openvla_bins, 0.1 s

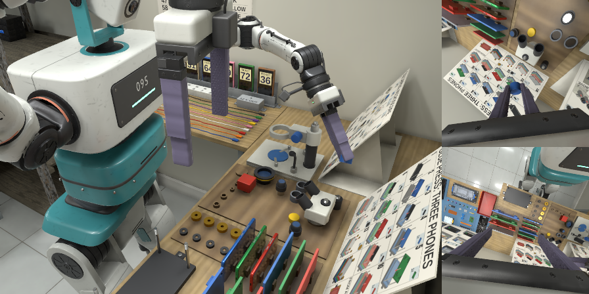R -25 -26 487, 2 83 55, 33 -53 78, 128. L 308 20 854, 36 93 -3, 6 1 100, 28. Base. Camera 1503, -2 -83 -55

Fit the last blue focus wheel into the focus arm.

128 128 128 128 128 128 255 135 117 145 114 120 135 34 128 128 128
